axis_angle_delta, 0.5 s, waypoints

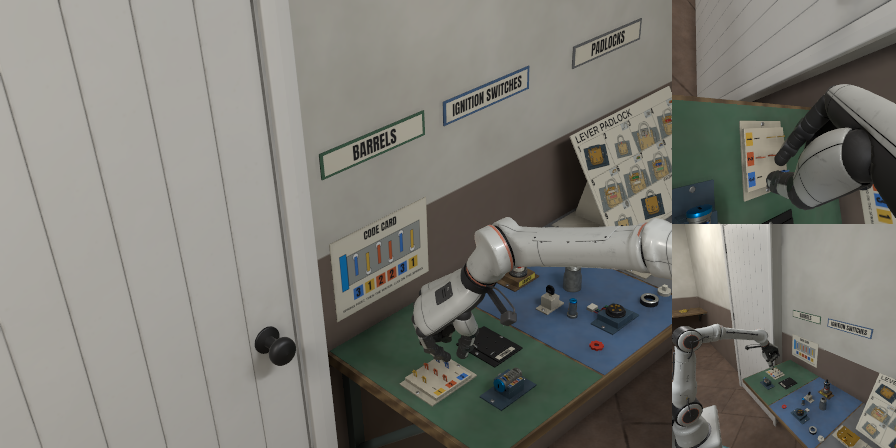R 597 208 84, 17 -30 -94, 49 85 -18, 0, tips 21 50 177, 22 82 178, 9 61 106, -14 57 94, -31 56 85. Base. Camera -526 939 1144, 79 -36 -49, -45 -89 -8

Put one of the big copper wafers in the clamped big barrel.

position: 0.5 1.1 -1.0; rotation: 0.22 -0.31 0.93 32.5; gripper: 0.0; thumb: 0.0 0.1 -0.1; index: 0.0 0.0 0.0; middle: 0.0 0.0 0.0; ring: 0.0 0.0 0.0; little: 0.0 0.0 0.0
base: 0.0 0.0 0.0
